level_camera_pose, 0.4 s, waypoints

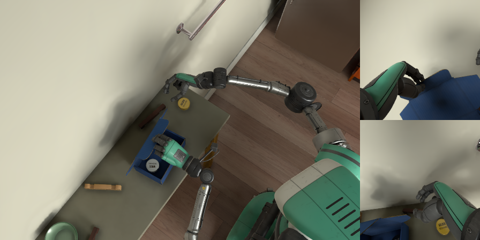R -74 1272 632, -62 64 -45, -58 0 81, 27, tips 15 26 124, 24 68 125, 6 68 126, -10 40 66, -21 39 60. L -114 1225 424, -71 51 50, 45 86 -24, 0, tips 16 -41 123, 24 -54 125, 6 -54 126, -10 -41 58, -22 -41 52. Base. Camera 1456, -3 92 38, 100 3 0
R482818408438564455442500581027t500500500i500500500m500500500r500500500l500500500 L471806356429551550545586476000t500500500i500500500m500500500r500500500l500500500 B500500500

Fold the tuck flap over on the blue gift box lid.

R481818408438565455442501581027m500499499r500499500 L474818355420527554523596487000t500501499i500497500m500498500r500500501l500501501
